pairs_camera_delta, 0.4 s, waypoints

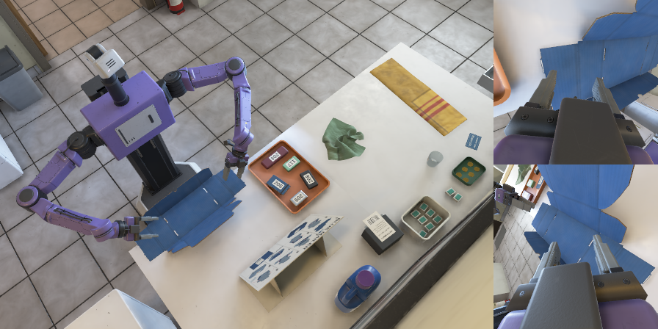R -385 262 1610, 83 3 55, 1 100 -7, 60. L -67 54 1788, -25 81 53, -83 10 -55, 66. Base. Camera 1637, -8 -49 -87

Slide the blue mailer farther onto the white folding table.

R: position x=+40 y=-41 z=+56 rotation rx=-2.5 ry=-16.1 rz=+31.0 | L: position x=+9 y=+2 z=-4 rotation rx=+4.6 ry=-39.7 rz=-17.8 | base forward=+0 left=+0 turn_left=+0.0
